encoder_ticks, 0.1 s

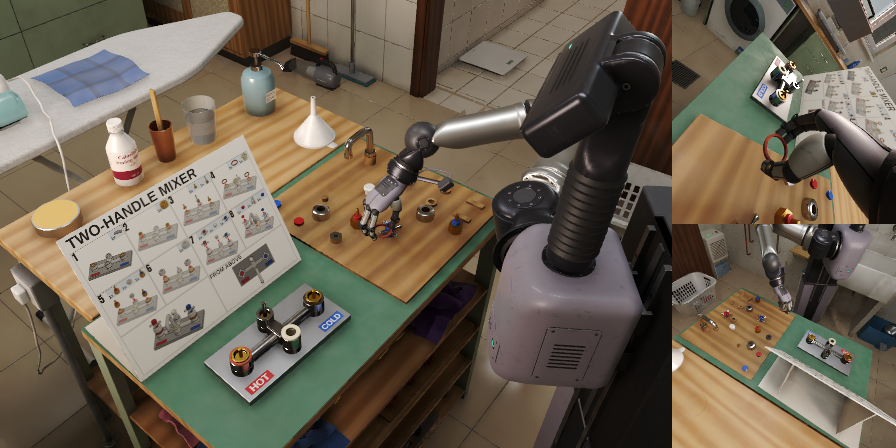R joints 75 124 94 130 -65 -48 -41, 299 -338 120, -1 -1 -100, 80 60 -1, 36, tips 13 15 104, 20 63 105, 5 63 105, -8 36 49. Torso joints 748. Base. Camera 302 625 1000, 7 -74 -67, -100 -9 -1
2896,3455,3123,3527,1305,1500,1578,36,13,15,104,20,63,105,5,63,105,-8,36,49,748,0,0,2048

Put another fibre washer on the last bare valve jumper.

2852,3314,3185,3551,1169,1545,1799,21,14,22,103,20,59,104,5,60,104,-8,36,48,748,0,0,2048
